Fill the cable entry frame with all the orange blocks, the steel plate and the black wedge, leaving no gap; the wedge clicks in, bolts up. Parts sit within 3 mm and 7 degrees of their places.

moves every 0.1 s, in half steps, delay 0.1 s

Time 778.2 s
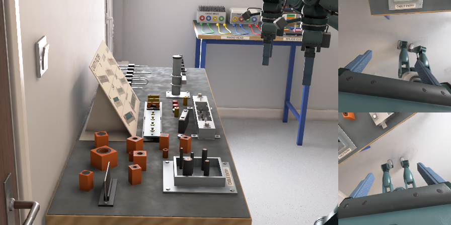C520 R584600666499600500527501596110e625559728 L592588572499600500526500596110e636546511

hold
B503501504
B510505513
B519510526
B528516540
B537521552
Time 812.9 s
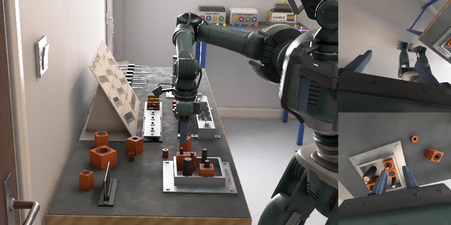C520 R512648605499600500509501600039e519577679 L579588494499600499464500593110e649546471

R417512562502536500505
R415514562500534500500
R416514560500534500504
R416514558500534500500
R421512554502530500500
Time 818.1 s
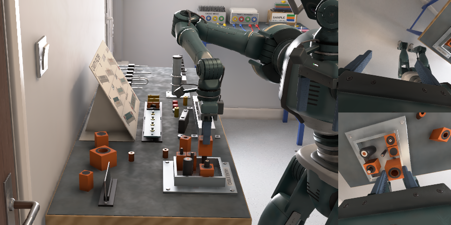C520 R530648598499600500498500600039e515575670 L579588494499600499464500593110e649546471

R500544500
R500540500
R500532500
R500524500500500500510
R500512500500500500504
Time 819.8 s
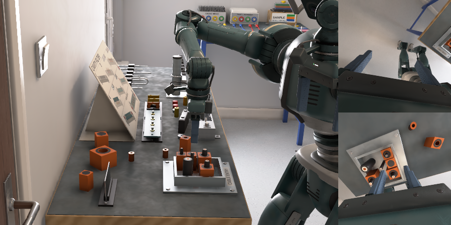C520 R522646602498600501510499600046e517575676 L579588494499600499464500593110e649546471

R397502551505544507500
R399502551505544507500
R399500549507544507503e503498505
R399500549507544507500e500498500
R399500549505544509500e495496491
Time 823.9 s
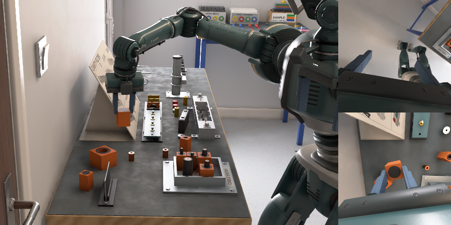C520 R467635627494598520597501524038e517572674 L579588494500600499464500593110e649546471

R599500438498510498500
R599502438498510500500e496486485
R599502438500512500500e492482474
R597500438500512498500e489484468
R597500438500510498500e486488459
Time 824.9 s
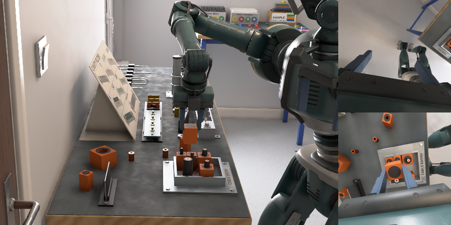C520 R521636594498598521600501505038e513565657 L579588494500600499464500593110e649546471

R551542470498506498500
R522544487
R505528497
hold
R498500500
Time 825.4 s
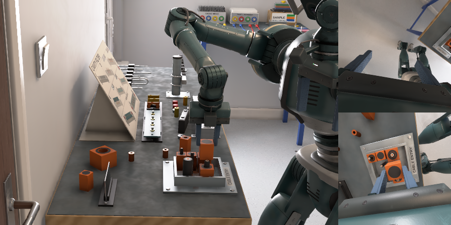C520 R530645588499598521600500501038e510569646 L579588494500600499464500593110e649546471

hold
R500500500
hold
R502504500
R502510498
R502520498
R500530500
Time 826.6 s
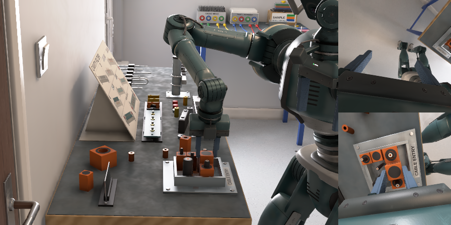C520 R530655588499598520600501501038e509574644 L579588494499600499464500593110e649546471

R500520500
R500512500500500500510
R500506500500500500504
hold
hold
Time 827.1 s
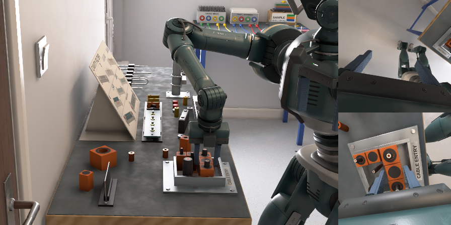C520 R530660588499598521600501501045e508576642 L579588494499600499464500593110e649546471

hold
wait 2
R498476500
R490452502500500500503
R469440507498506502500
R448444512498514502504
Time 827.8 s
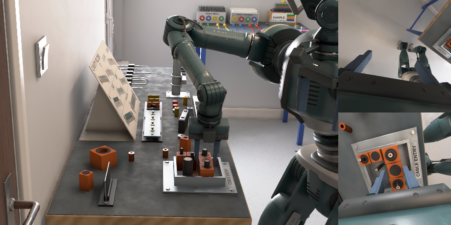C520 R530656588499598520600501501043e509574644 L579588494499600499464500593110e649546471

R425464517496524501500
R410488520493532503505
R401504523493534503500
R397510524493532503505
R397510524493532505500e504510525
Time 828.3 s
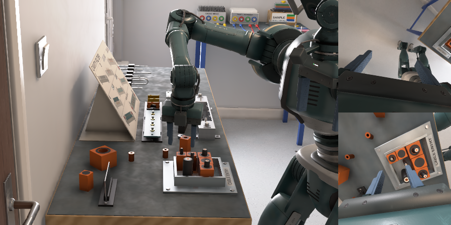C520 R510647593501599515598502479055e511572656 L579588494499600499464500593110e649546471

R397510524493532505505e503508519
R397510524491532505500e500512510
R397510524491532505504
R397510522493532505500
R397510522493532505505
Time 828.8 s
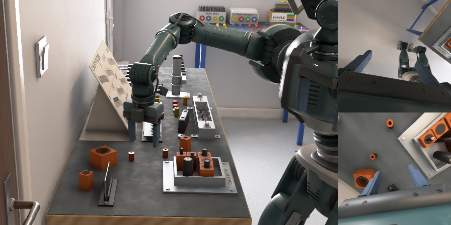C520 R482650599502600507587502451069e511576661 L579588494499600499464500593110e649546471

R400510521493530505500
R404508519493530503500
R423506516495524503500
R448504510495516503500
R475502504
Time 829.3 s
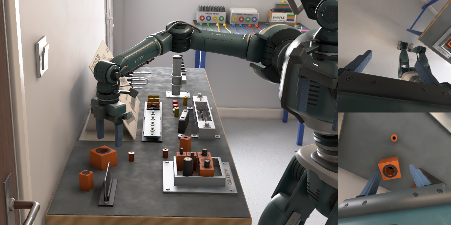C520 R457652605501600501570500429074e509581655 L579588494499600499464500593110e649546471

hold
hold
hold
R498520500500498500500
R498538500500494500496
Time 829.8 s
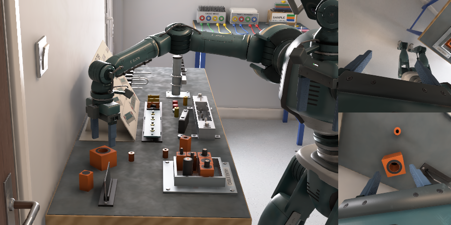C520 R454652605500600500568500427074e509582654 L579588494499600499464500593110e649546471

R498544498
R498536498
R500522500
hold
hold
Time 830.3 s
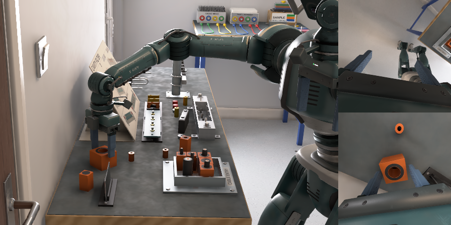C520 R453661605500600500570500429070e508587652 L579588494499600499464500593110e649546471

R502500500500500500478
hold
hold
hold
R500496500
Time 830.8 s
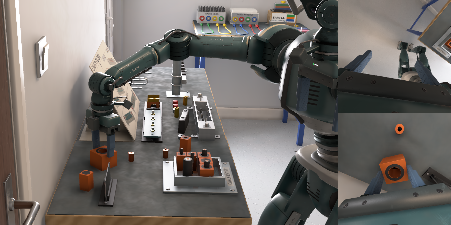C520 R453661605500600500570500429059e508587653 L579588494499600499464500593110e649546471

R500476498
R500450498
R509424495
R522410491500502500500e507450517
R539416484500510500500e509450520
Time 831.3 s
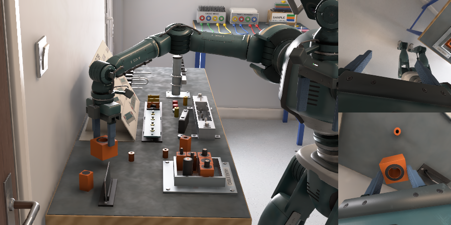C520 R454652605500600500570500429059e509582654 L579588494499600499464500593110e649546471

R554434478500518500500e511458522
R571460473500528500500e512466524
R582478468500534500500
R590494465500534500500
R595502462500534500500
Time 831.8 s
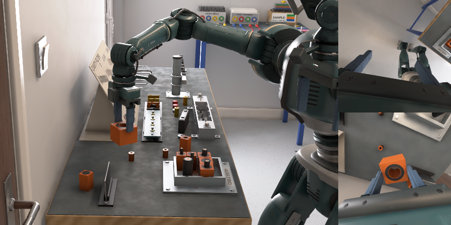C520 R470637599499600500555500417059e512572660 L579588494500600499464500593110e649546471

R597506460500534500500
R597508462500534500500
R597508462498534500500
R599506461498534498500e499482480
R597506462500534498500
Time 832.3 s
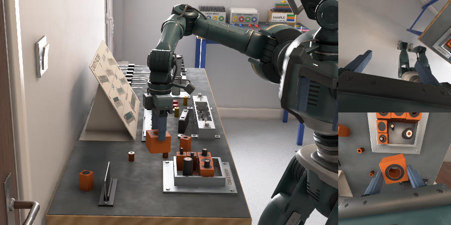C520 R498639588499600500524500403059e513568661 L579588494500600499464500593110e649546471

R590506465500532500500
R571504473500526500500
R547502481500518500500
R524500490
hold
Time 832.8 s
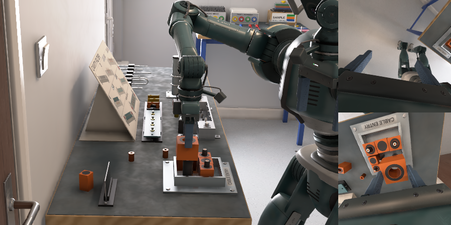C520 R517641581499600500502500400059e512565653 L579588494500600499464500593110e649546471

hold
hold
hold
R500512500500502498500
R500526500
R502536500500500498500
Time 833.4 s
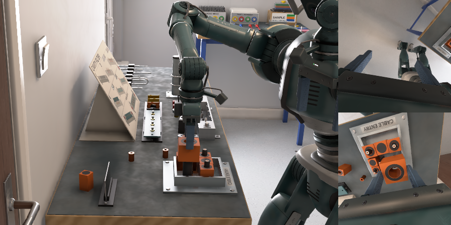C520 R517642581500600500501500400059e512565652 L579588494499600499464500593110e649546471

R502540498
R502542500
R500542500
R500540500e495514493
R502538500
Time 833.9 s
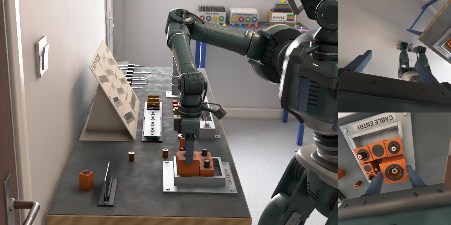C520 R517653580500600500501500400059e510571650 L579588494499600499464500593110e649546471

R502532500
R502524500500500500510
R502512500500500500503
hold
hold
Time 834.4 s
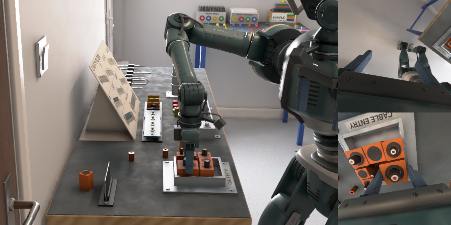C520 R517660580500600500501500400062e509574648 L579588494499600499464500593110e649546471

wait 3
R498474500
R492450499498498500500
R468438495498486502500
R441444491497472504496
R413470484497460506500
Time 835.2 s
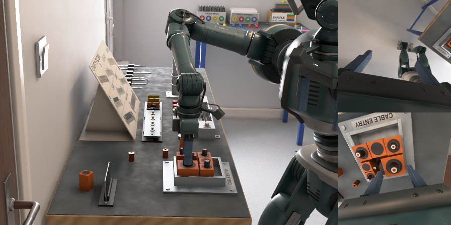C520 R515651580499600499505499400062e510570651 L579588494499600499464500593110e649546471

R396496480495450507496
R390510481495446507500e492522485
R388512480495446509497e493522481
R388512480495448509500e492530476
R388514479493448509500e491534468
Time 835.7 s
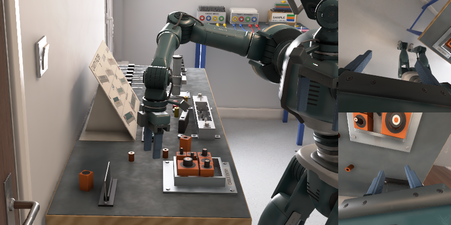C520 R488648575495600494547497412052e509573649 L579588494499600499464500593110e649546471

R388512479493446509500
R390512479495446509495
R394512479495450509500
R400512480495454509500
R418508483495462507500
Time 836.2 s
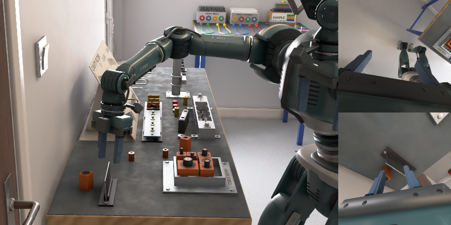C520 R459651570493599485582497443047e507583637 L579588494499600499464500593110e649546471

R441506487497470506500
R467504493497482506500
hold
R496500499
hold
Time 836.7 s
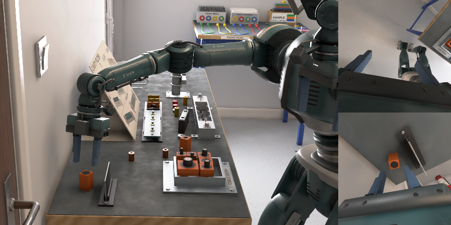C520 R446652567493598480593500463047e509590624 L579588494499600499464500593110e649546471

hold
R504522501500502500497
R506540501500506500493
R504546501
R502538500
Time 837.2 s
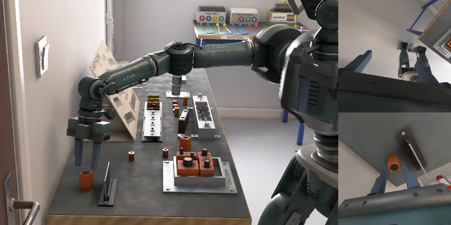C520 R446656567492598481592500461040e509592624 L579588494499600499464500593110e649546471

R500522500
hold
hold
R500500500500500500478
hold
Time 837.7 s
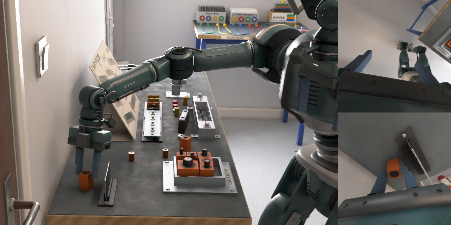C520 R446661567492598481592500461040e509595624 L579588494499600499464500593110e649546471

hold
hold
hold
hold
R500494500
R500474500
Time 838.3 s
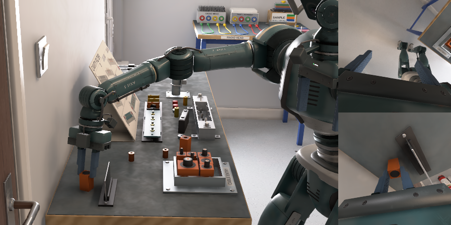C520 R446661567492598481592500461028e509595624 L579588494499600499464500593110e649546471

R502448500
R512420504
R525404510500498500500
R550410518500492500500
R573430528500486498500
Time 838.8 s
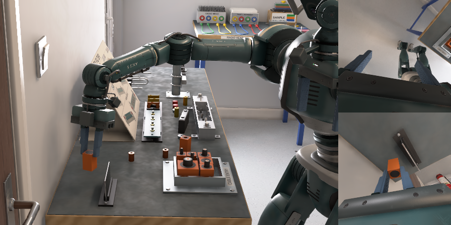C520 R449646568491598481592501461028e508585631 L579588494499600499464500593110e649546471

R592458535500482498500e507458596
R602480536500480498500e512468591
R608494537500480498500e517476586
R608498537500480498500
R609500539500480498500
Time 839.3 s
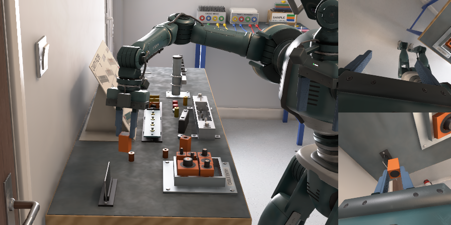C520 R475635578494598480597501478028e510575654 L579588494499600500464500593110e649546471

R607500539500480498500
R608502537500480498500
R606504537500480498500
R600516536500480498500
R588532530498484498500e518510539
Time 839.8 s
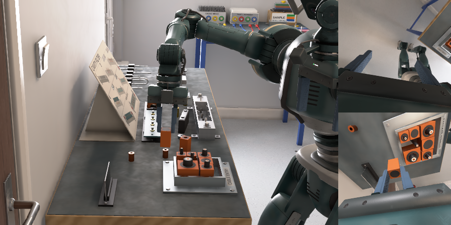C520 R501635587497598479600501494028e516574672 L579588494499600500464500593110e649546471

R558544519498490498500
R525542508500496498500
R506528503
hold
R500502500
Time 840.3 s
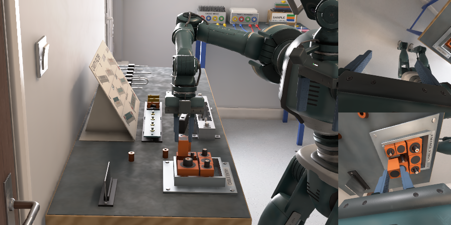C520 R513645592500598479600500502028e518577677 L579588494499600499464500593110e649546471

hold
hold
R498508502
R498516502
R498526502
R500532500
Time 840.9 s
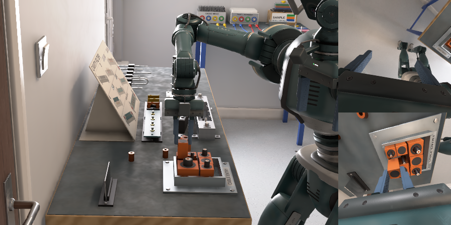C520 R513647592500598479600500502028e518578677 L579588494499600499464500593110e649546471

R500536500
R500536500
R500536500
R500534500
R500528500
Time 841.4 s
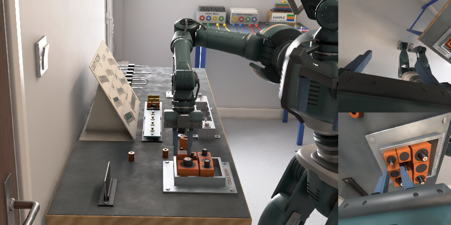C520 R513657592500598479600500501028e517582676 L579588494499600499464500593110e649546471

R500518500500500500510
R500508500500500500504
Re499494496
hold
hold
